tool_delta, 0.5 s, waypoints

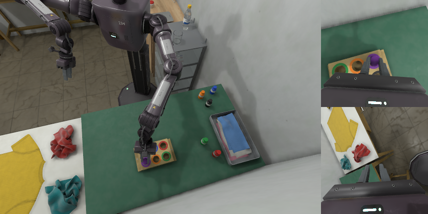R -542 789 610, -22 87 -45, 13 48 87, 28. L -54 914 146, -4 87 -50, -100 0 9, 24. Base. Camera 996, 3 89 46, 100 -3 0

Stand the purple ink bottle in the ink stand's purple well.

R500500500 L498500502501500500518 B500500500
